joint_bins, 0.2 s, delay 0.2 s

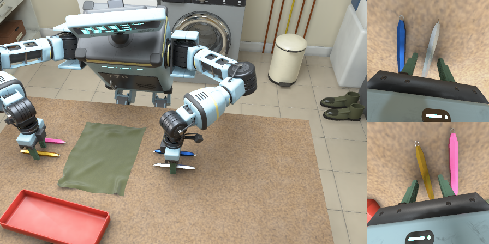R joints 144 46 -109 102 102 -83 -37, 535 -248 20, 0 -1 -100, -100 2 0, 50. L joints 145 47 -111 101 103 -82 -40, 536 262 20, -1 -1 -100, 100 0 -1, 50. Torso joints 277. Base. Camera 1291 380 995, -71 -8 -70, -12 99 1

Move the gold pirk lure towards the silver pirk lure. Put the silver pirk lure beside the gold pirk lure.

128 128 128 128 128 128 128 116 128 128 128 128 128 128 129 117 128 128 128 128
